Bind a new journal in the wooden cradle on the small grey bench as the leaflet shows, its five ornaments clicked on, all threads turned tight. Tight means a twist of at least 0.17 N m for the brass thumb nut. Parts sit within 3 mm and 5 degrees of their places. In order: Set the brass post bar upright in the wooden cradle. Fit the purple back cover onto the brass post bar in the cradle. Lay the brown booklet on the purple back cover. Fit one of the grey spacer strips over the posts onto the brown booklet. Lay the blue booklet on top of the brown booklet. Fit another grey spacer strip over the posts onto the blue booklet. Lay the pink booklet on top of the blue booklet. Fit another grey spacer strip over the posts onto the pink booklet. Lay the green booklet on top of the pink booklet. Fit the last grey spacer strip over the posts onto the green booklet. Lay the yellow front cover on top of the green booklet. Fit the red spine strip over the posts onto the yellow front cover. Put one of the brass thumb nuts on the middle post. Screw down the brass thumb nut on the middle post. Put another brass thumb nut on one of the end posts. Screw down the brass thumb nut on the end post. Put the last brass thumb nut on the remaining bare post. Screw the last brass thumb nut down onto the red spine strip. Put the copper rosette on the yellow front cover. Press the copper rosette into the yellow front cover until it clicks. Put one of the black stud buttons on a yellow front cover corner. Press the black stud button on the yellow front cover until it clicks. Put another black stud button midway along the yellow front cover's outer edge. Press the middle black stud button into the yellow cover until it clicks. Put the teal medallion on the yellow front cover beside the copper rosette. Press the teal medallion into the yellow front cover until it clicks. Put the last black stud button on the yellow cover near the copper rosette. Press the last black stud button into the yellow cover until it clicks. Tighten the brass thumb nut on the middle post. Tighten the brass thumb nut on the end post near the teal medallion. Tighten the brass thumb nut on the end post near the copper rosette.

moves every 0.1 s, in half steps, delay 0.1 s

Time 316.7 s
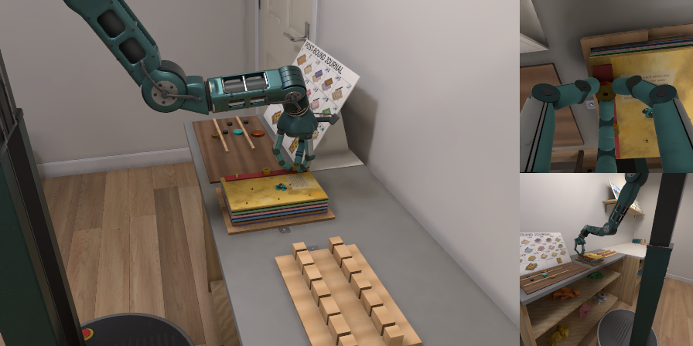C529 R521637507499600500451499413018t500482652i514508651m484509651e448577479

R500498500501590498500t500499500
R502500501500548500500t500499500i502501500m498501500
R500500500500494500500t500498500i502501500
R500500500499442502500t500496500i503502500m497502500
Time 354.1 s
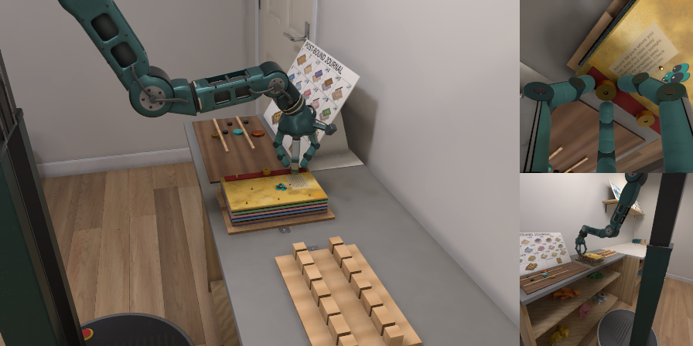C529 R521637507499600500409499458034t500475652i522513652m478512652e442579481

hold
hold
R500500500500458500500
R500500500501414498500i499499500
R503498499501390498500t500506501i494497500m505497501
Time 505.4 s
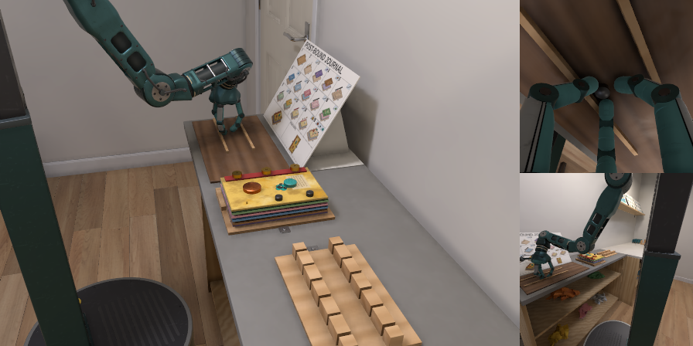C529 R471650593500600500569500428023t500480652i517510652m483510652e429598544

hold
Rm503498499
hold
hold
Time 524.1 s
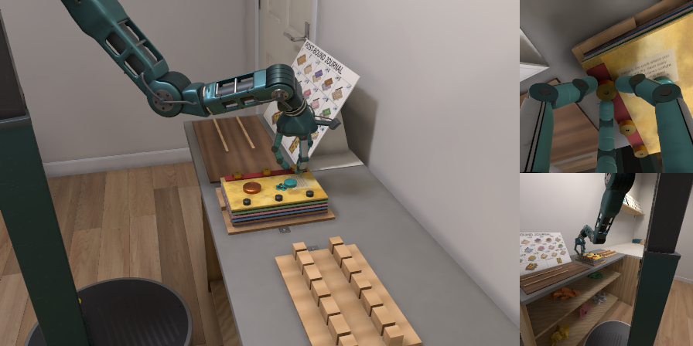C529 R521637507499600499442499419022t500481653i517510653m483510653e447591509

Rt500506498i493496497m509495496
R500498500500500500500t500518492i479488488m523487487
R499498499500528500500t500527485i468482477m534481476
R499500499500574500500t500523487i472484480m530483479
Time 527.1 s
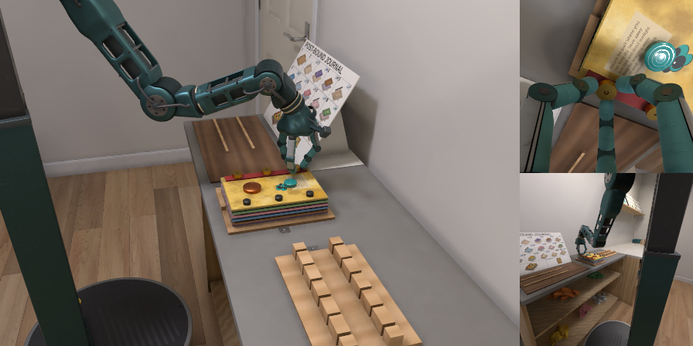C529 R521637507500600500402500481025t500479652i519511652m482510652e441595513

Rt500498500m497502500
hold
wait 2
R500500500500502500500
R500498500
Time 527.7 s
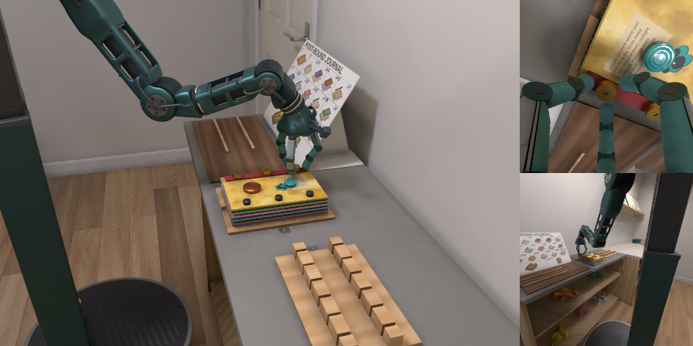C529 R521637507500600500402500481035t500475652i522513652m477513652e441595513

hold
hold
hold
R499500501501450501500
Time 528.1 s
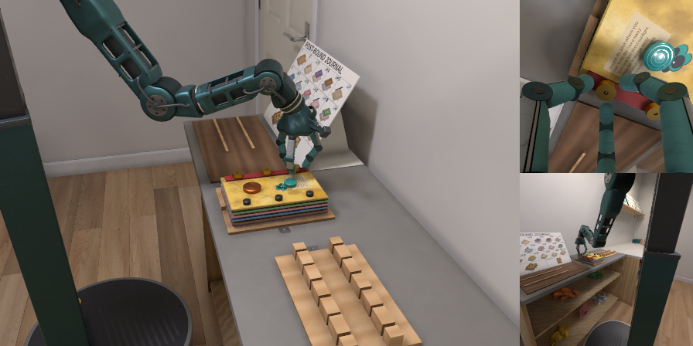C529 R521637507500600500402500482035t500475652i522513652m477513652e441595514

R499502501501400501500t500502500i498499500m502499500
R500500500503376500500t500507500i493496500m506496500
R503500500501382499500t500510500i491495500m510494500
R503500500501424499500t500503499i496497498m504498498
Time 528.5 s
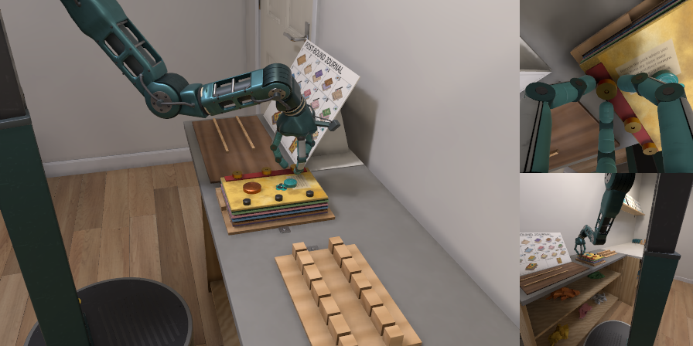C529 R521637507499600500434500425027t500479652i519511652m480511652e445592509

Rt500511494i485491491m515491491
Rt500521487i473484480m527485480
R500498500500508500500m526485482
R500496500500548500500t500517491i476486484m522487486
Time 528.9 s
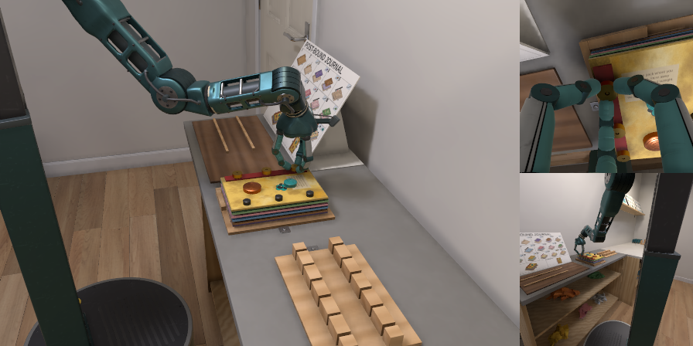C529 R521637507500600500452500412017t500484650i516509651m485508650e449588507

R501496499500594500500
R500496497500620500500t500518490i474485482m523487485
R497498500500616500500t500520488i471483479m527485481
R497500503500576500500t500523486i470483476m532482475
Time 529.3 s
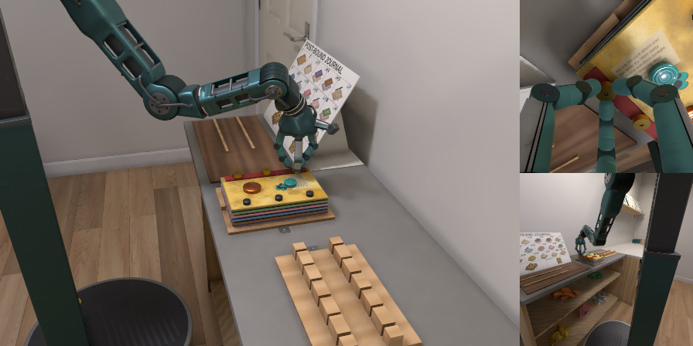C529 R521637507499600501409500458016t500484650i513507650m485509651e443593511

R502506504499532499500t500520487i472484477
R503508503t500521486
hold
R503502500500500500500m529483476
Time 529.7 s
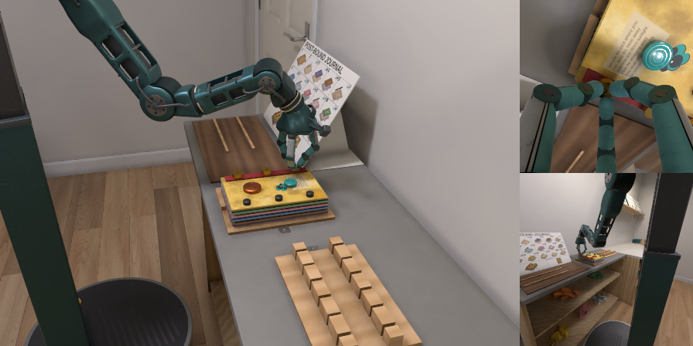C529 R521636507500600500402500480011t500487649i511507649m487507650e441595513

hold
hold
hold
R500500500500500500500
hold
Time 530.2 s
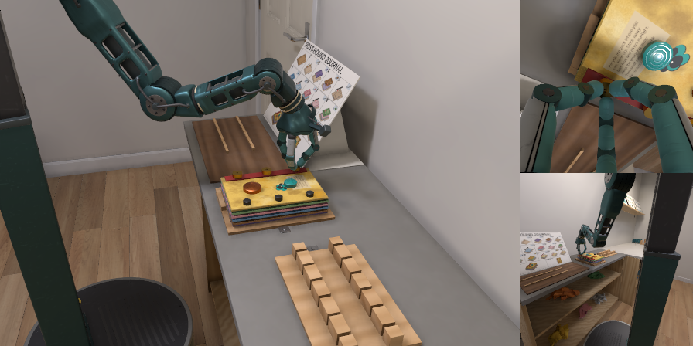C529 R521636507500600500402500479011t500487649i511506649m487507650e441595513

hold
hold
hold
R501504501500502500500t500518489i476486481m526485480
R501508501t500505497i489494493m512493492
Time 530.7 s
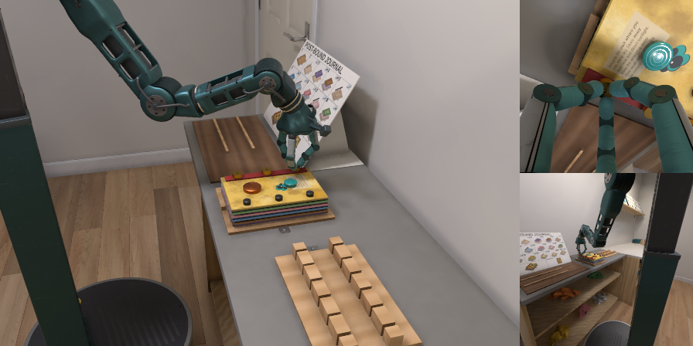C529 R521636507500600500402500479011t500487649i511506649m487507650e441595513

R503508503500502500500t500492503i506503502m496502501
Rt500487504i511506504m491505503
Rt500485504i513508504m489506503
Rt500486504i512507504m490506503
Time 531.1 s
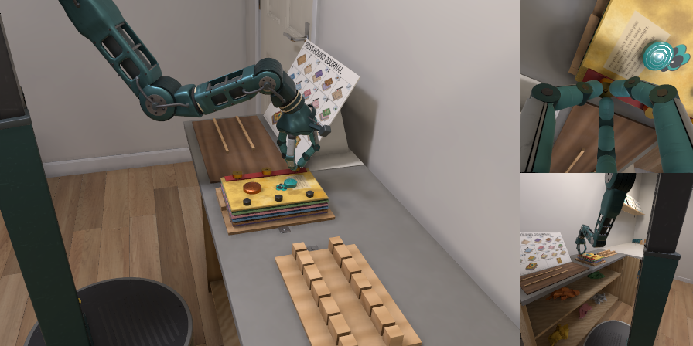C529 R521636507500600501402500480017t500483650i514508650m485509650e441595513

Rt500497501i504502501m496502501
R497498500t500501500
R496498499500474500500t500503499i498499499m501499500
R496500499500428500500
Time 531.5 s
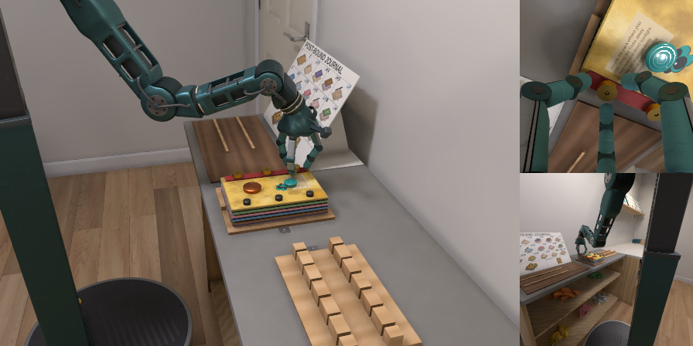C529 R521637507500600500402500480038t500472653i524514653m476514653e441595513

R499500499500394500500t500507500i494497500m505497500
R501500499500380500500t500512500i490494500m510494500
R503500500501402499500t500504499i495497498m506496498
R503500500501448499500t500513493i483490490m517490490
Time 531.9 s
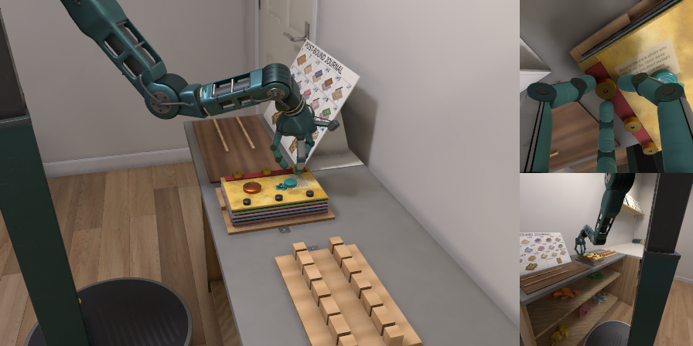C529 R521637507499600500434499425027t500479653i519511653m481511653e446591509

Rt500521487i474485481m526485481
Rt500521488i473485481m526485481
R500496500500528500500t500517491i477487485m522487486
R500496497499574501500t500520489i473484481m525486482
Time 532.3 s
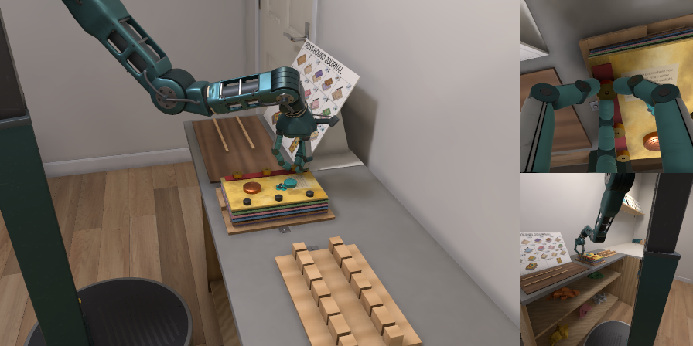C529 R521637507500600500451500413017t500483651i516509651m486508650e448589507

R500496497500610500500t500519489i474485482m524486483
R498496496499624499500t500520489i473484481m524486483
R497496500500598497500t500523487i472484479m530483478
R501498501500552497500t500528483i472483478m532482475
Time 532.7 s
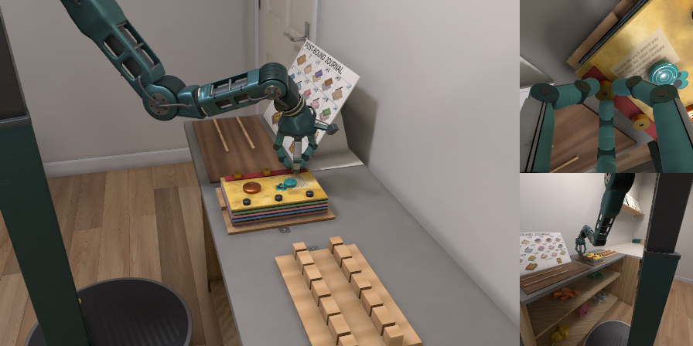C529 R521637506499600500409499459017t500481651i513507650m486508651e442594511

R503506500500518500500t500522486i473484477
hold
R503508500
R503502500500500500500
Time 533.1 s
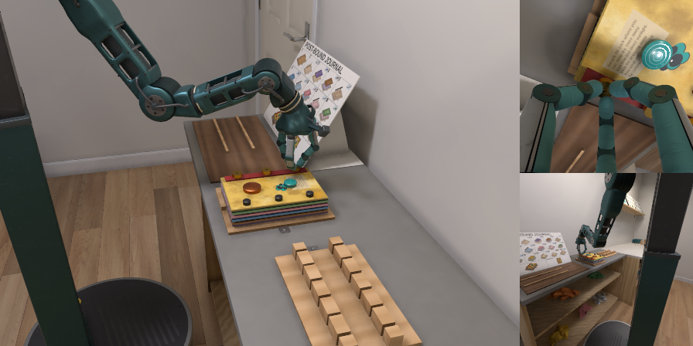C529 R521636507500600501402500481011t500486649i511506649m488507650e441595513

hold
hold
hold
R503504500t500521487i474485479m528484477
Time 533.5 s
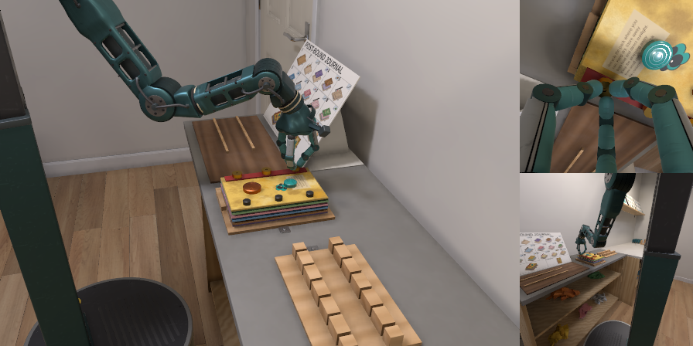C529 R521636507500600501402500480011t500486649i511506649m488507650e441595513

R503506500497502500500t500511493i485491489m517490488
Rt500496501i502501500m499500499
Rt500489503i511506504m490506503
R503506500500502500500t500487504i513507504m488507503
Rt500486504i512507504m488507504
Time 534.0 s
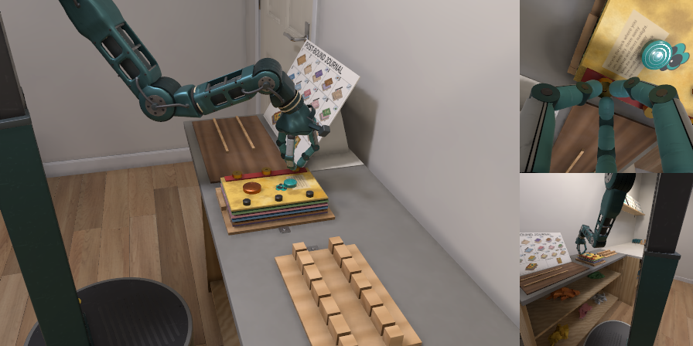C529 R521636507500600500402500480014t500485649i513507649m487508649e441595513

R497502500t500495501i505503501m494503501
R487482499500494500500t500499500i501500500m499500500
R474468496500484500500t500502500
R445470486500466503500m502499500
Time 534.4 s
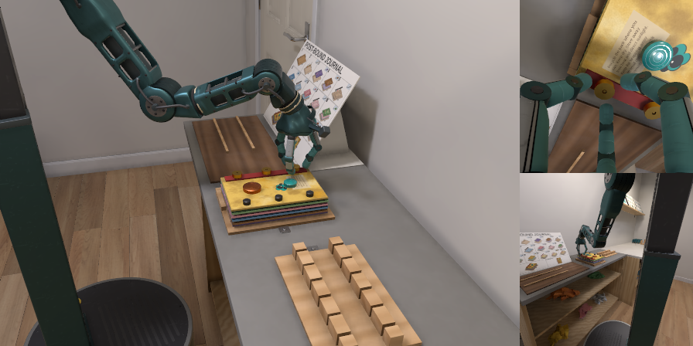C529 R520635507500600500402500480038t500472653i523514653m476514652e440596513

R415484478500446503500
R392496474500432503500
R382502473501426501500
R390510477501432501500
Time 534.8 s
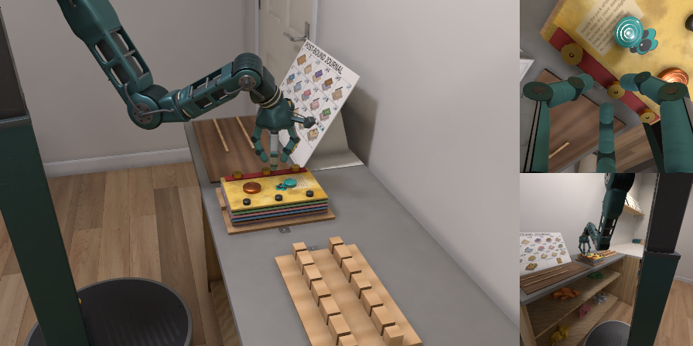C529 R505631503499600500414499448036t500474653i523513652m478513652e432600510

R408518480500444500500
R443528486501464501500
R471532493501482501500
R490522499500492503500
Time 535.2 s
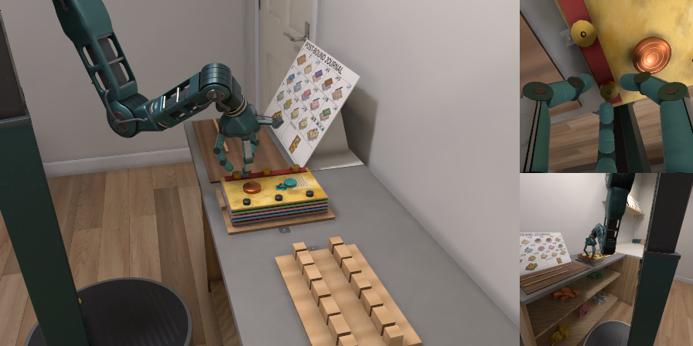C529 R486634499501600500441500419036t500474653i523513652m478513652e421604509

R497508500
hold
hold
R500500497t500506500i495497500m505497500
R501498496t500511500i490494500m509495500
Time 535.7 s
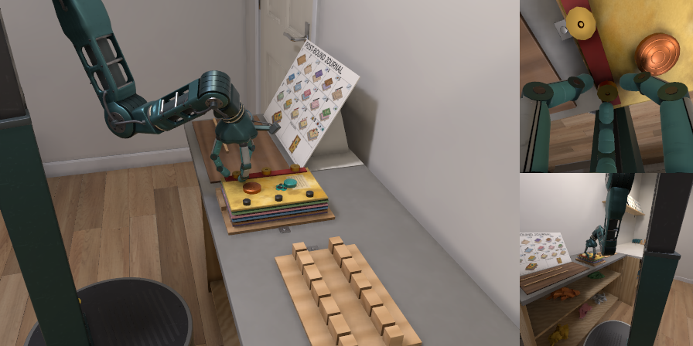C529 R485637498499600500444500417035t500474653i523513652m478513652e420605509

R500498497t500505498i495497498m505497498
Rt500511495i487492494m513492494
Rt500511495i488493494m513492493
R500500500501510499500t500511496i488493495m513492494
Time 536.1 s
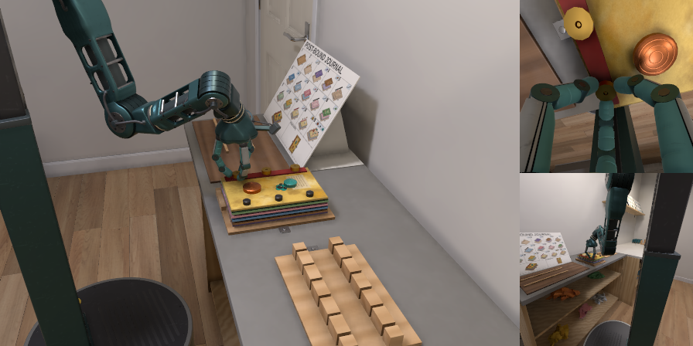C529 R485637498499600500444500417019t500482651i515509651m484509651e420604509

R500498500500550500500t500511495i488493494m513492493
R499500499500594500500t500512494i487492493m515491492
R501500499499618499500t500514494
R500500497499616499500t500514493i485491491m516490491
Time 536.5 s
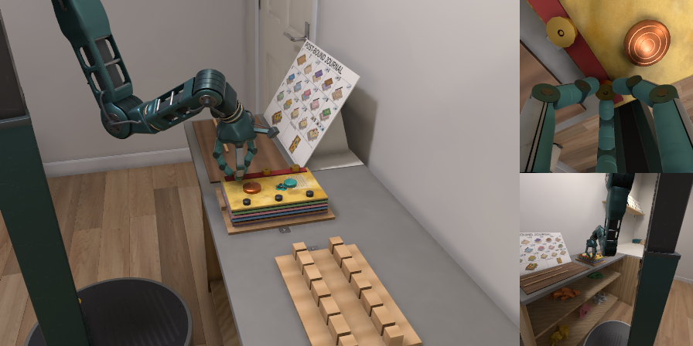C529 R485637498499600501420500440019t500482652i515509651m485509652e416606511

R499498499499576499500t500514493i484490491m517489490
Rt500514493i483490490m519488489
R501500499499506499500t500517492i483490490m519488488
Rt500518491i483490489m520488487
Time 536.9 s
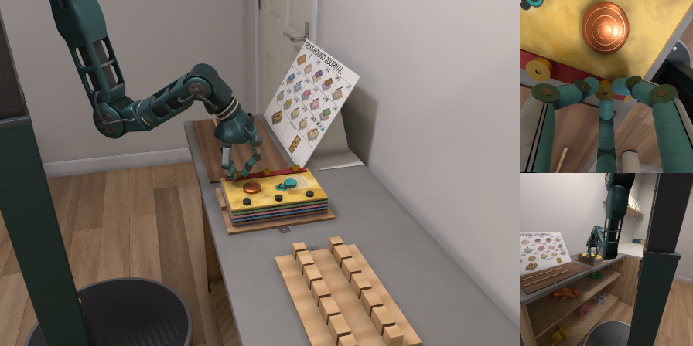C529 R484637498500600500400500491018t500482652i514508651m485509652e411607515

Ri482489489m521487487
Rt500514493i486491492m516490490
Rt500505498i495497498m506496497
Rt500499500i501500500m499500500
Rt500499500i501501500m499501500
R503498500t500498500i502501500m499501500
Rt500498500i502501500m499501500
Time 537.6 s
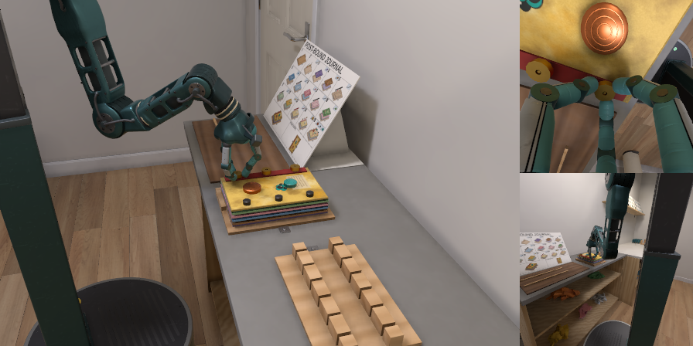C529 R484637498500600500400500491022t500480652i515509651m483510652e410607515

Rt500495500i505503500m496502500
Rm496503500
Ri504503501
hold
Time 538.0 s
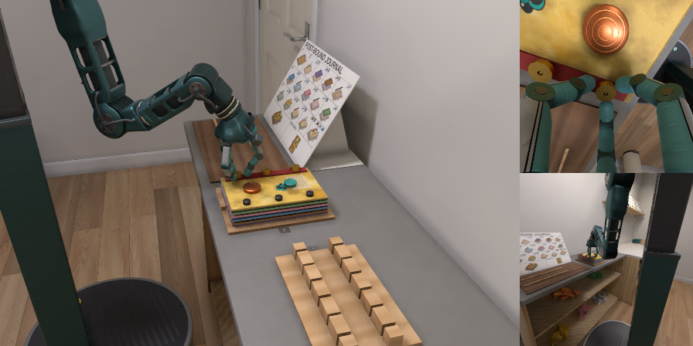C529 R485637498500600500400500492030t500476652i519511651m480512652e411607515

Ri502501501
hold
hold
R499502501500450503500
R499502501500402503500t500503500i498499500m503498500
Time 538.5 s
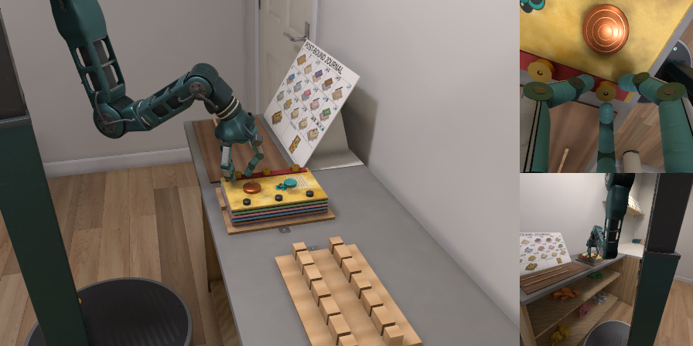C529 R485637498500600500401500489034t500475652i522513652m478513653e411607515

R501500499503378500500t500508500i493496500m508496500
R503500500503384500500t500503499i496498498m504498498
R503498500501424499500t500512495i484491492m516491492
Rt500500501i497498500m503498500
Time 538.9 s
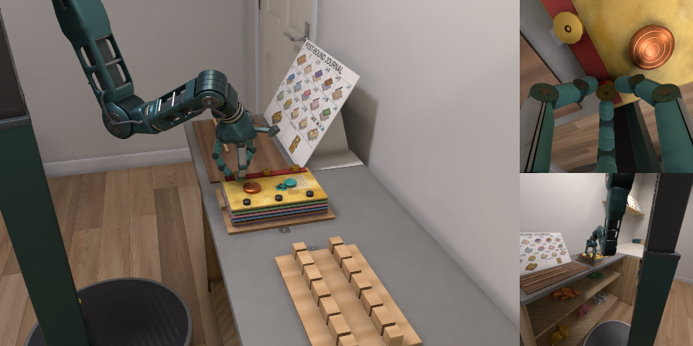C529 R485637498499600500439500421023t500480652i517510652m483510652e418605510

Rt500503499i495497498m505497498
R499500501500510500500t500515493i482489489m519489489
R500502500500550500500t500526484i469482475m531482475
R500500500499594501500t500521488i474485481m526485481
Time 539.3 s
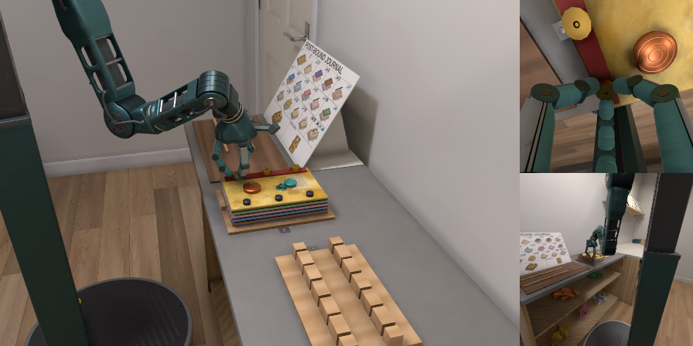C529 R485637498500600500439500421018t500482651i515509651m485509651e419605509

R500498500499618501500i476486484m525486483
R501498499499616499500t500523487i472484480m527485481
R499500499500576497500t500525485i468481475m529483478
R499508501499532499500t500518488m530483476
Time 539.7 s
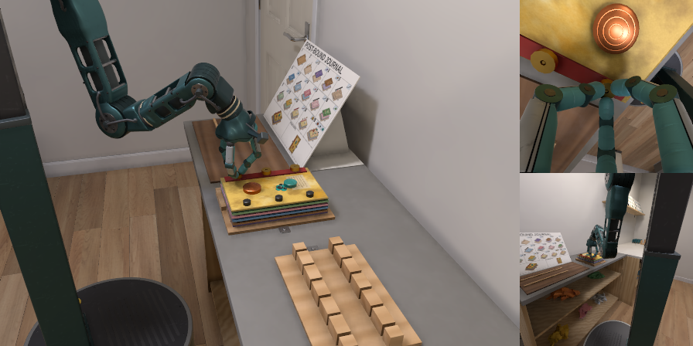C529 R485636498500600500401500485011t500489648i513507650m487508650e413607514

Rt500520487m530483475
Ri470483476
R503502500500500500500
hold
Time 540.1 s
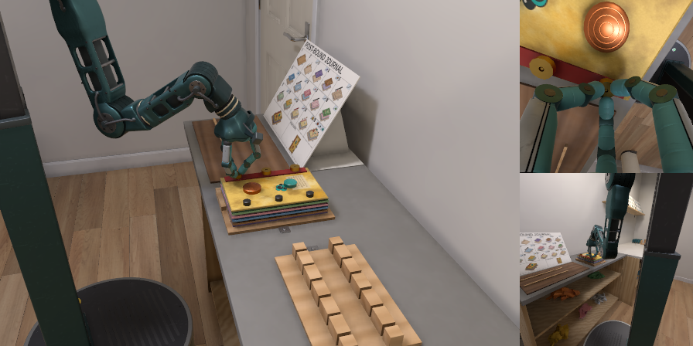C529 R485636498500600500401500490011t500488648i513507650m487507650e411607515

hold
hold
R500500500500500500500
hold
hold
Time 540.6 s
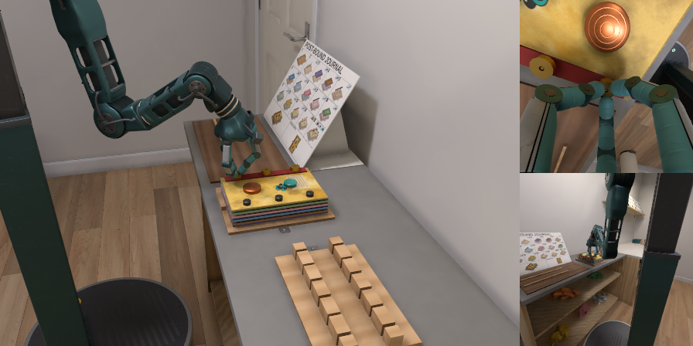C529 R485636498500600500401500489011t500488649i513507650m487507650e411607515

hold
Ri470483475
R500504500500502500500t500517489i474485479m526485479
R500508500501504501500t500504497i488493492m512493492
Rt500490503i504503501m496502501
Rt500486504i510506503m490506503
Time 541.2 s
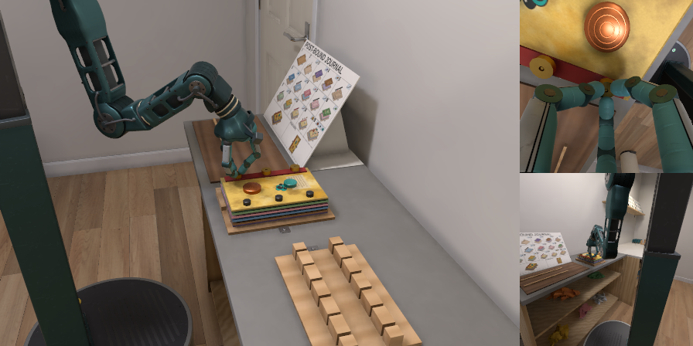C529 R485636498500600500401500490011t500488648i513507650m487507650e411607515

Rt500484505i512507504m488507503
Rt500484505i510506503m489507503
Rt500495501i503502501m496502501
Rt500501500m501500500
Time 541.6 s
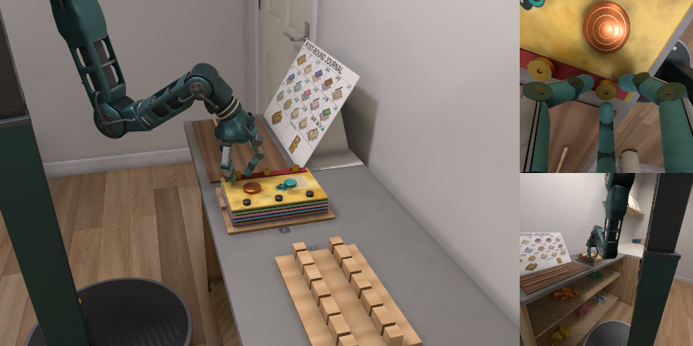C529 R485637498500600501400500491037t500473653i523513653m477513652e411607515

Ri499499500
R499500499
Rt500501500
hold
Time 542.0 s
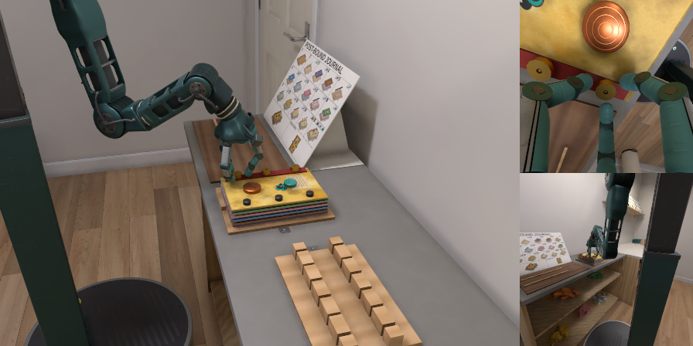C529 R484637498500600501400500491036t500473653i523513653m477513653e411607515

hold
R496478496500502500500
R491456489500504500500t500498500i502501500m498501500
R483444474500508500500t500492500i507504500m493504500
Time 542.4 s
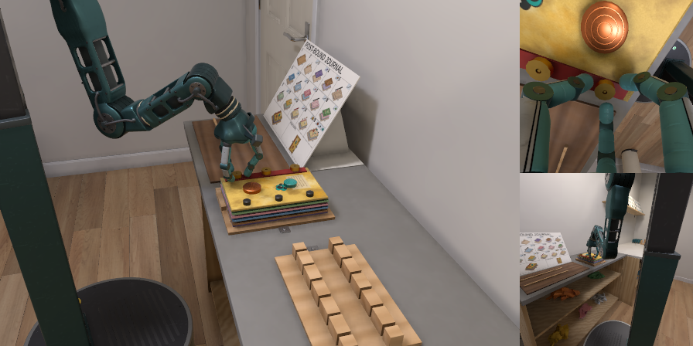C529 R484636498499600501400500491036t500474653i523513653m477513653e411607515

R472446459500512500500t500492500i507504500m492504500
R466446448500516500500
R461446441499518501500
R460444440499518501500
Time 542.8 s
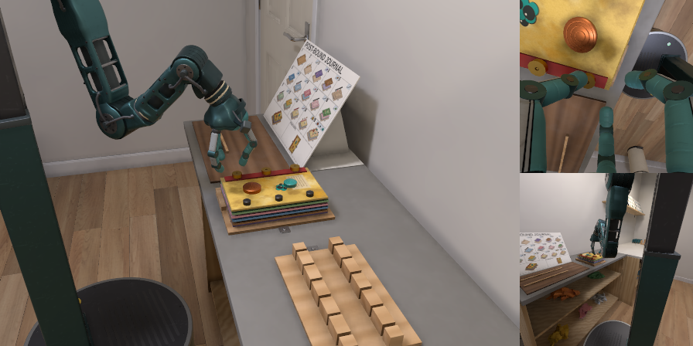C529 R479624490500600501400500499051t500466653i529517653m471517653e414606512

R458446442500518503500
R460446440500518500500
R461450444500516500500
R475468465499510501500
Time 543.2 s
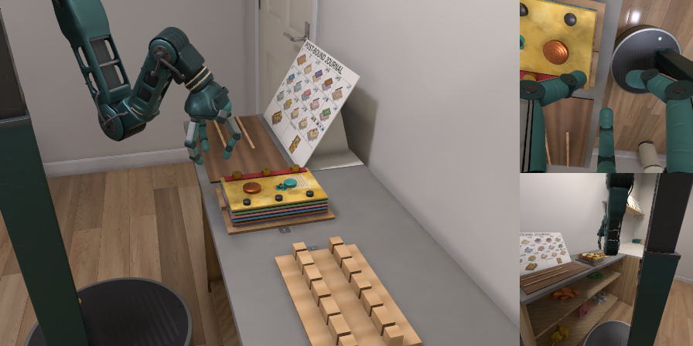C529 R470613478500600501401500512053t500466653i530517653m470517653e417604505

R491488486
hold
hold
hold
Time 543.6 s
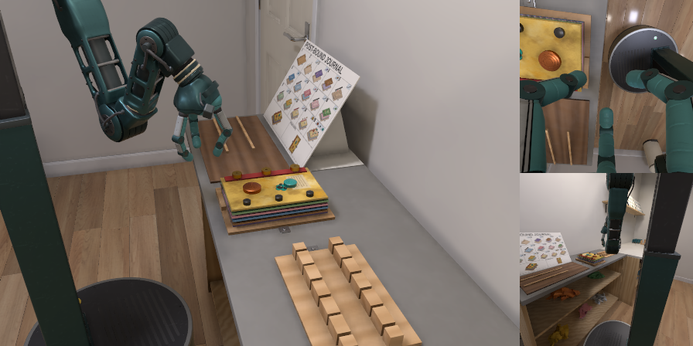C529 R467609473500600500401500517053t500466653i530517653m470517653e419603501

hold
hold
R503500500
hold
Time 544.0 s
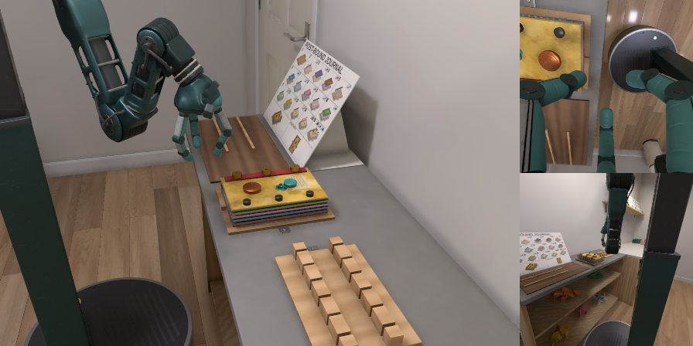C529 R467609473499600500401499517053t500466653i530517653m470517653e419603501

hold
hold
hold
hold
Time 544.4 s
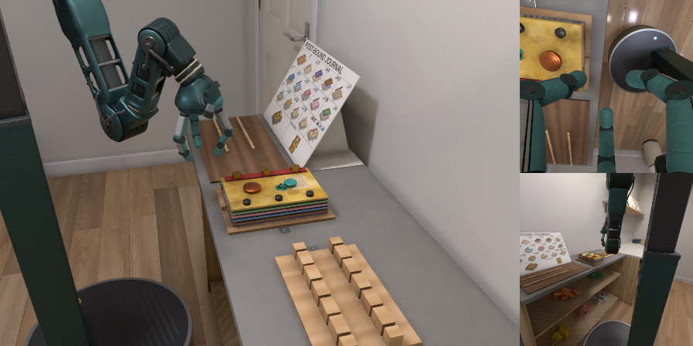C529 R468609473500600500401500517053t500466653i530517653m470518653e419603501

hold
hold
hold
hold
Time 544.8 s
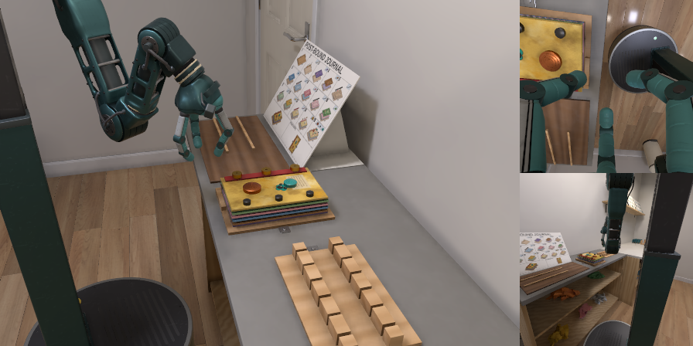C529 R468609473500600500401500517053t500466653i530517653m470518653e419603501

done
